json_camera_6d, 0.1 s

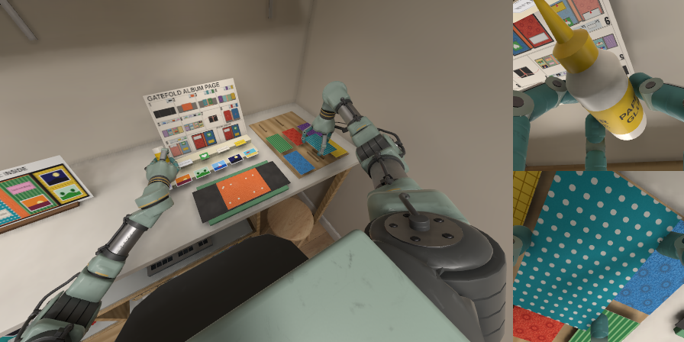R 282 -124 800, 0 65 76, -87 38 -33, 106, tips 0 -66 146, 50 30 146, -51 31 147. L -348 -54 656, -28 -59 75, -93 36 -6, 34, tips 0 35 147, 19 -9 145, -15 -12 144. Base. Head -29 49. Camera 609, 0 -66 -75
{"right": {"position": [0.282, -0.124, 0.800], "rotation": [0.499, 0.657, -0.565, -0.867, 0.376, -0.328], "gripper": 0.106, "thumb": [0.000, -0.066, 0.146], "index": [0.050, 0.030, 0.146], "middle": [-0.051, 0.031, 0.147]}, "left": {"position": [-0.348, -0.054, 0.656], "rotation": [0.238, 0.719, 0.653, -0.931, 0.361, -0.058], "gripper": 0.034, "thumb": [0.000, 0.035, 0.147], "index": [0.019, -0.009, 0.145], "middle": [-0.015, -0.012, 0.144]}, "base": [0.000, 0.000, 0.000], "head": [-0.498, 0.850]}

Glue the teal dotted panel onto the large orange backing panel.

{"right": {"position": [0.267, -0.127, 0.785], "rotation": [0.499, 0.657, -0.565, -0.867, 0.375, -0.329], "gripper": 0.092, "thumb": [0.000, -0.062, 0.147], "index": [0.048, 0.028, 0.146], "middle": [-0.050, 0.028, 0.147]}, "left": {"position": [-0.348, -0.054, 0.655], "rotation": [0.237, 0.720, 0.652, -0.931, 0.360, -0.060], "gripper": 0.019, "thumb": [0.000, 0.012, 0.138], "index": [0.017, 0.001, 0.142], "middle": [-0.011, 0.005, 0.139]}, "base": [0.000, 0.000, 0.000], "head": [-0.498, 0.850]}
